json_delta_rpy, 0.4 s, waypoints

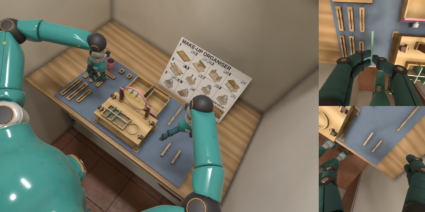R 539 -159 245, -1 -2 -100, 83 -56 0, 126, tips 0 -81 142, 12 80 143, -12 79 144. L 452 319 173, -3 7 -100, 26 -96 -8, 0, tips 0 7 145, 12 -7 146, -12 -6 147. Base. Camera 136 -274 1020, 46 30 -84, 74 -64 17

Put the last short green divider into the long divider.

{"right": {"position": {"x": 0.0, "y": 0.2, "z": 0.4}, "thumb": {"thumb_x": 0.0, "thumb_y": 0.1, "thumb_z": 0.1}, "middle": {"middle_x": 0.0, "middle_y": 0.8, "middle_z": -0.4}}, "left": {"position": {"x": -20.4, "y": -134.9, "z": 63.8}, "rotation": {"roll": -0.5, "pitch": 0.5, "yaw": -0.3}, "thumb": {"thumb_x": 0.0, "thumb_y": -27.8, "thumb_z": -18.1}, "index": {"index_x": 0.0, "index_y": 22.4, "index_z": -12.4}, "middle": {"middle_x": 0.0, "middle_y": 24.7, "middle_z": -13.8}}, "base": {"forward": 0.0, "left": 0.1, "turn_left": 0.0}}
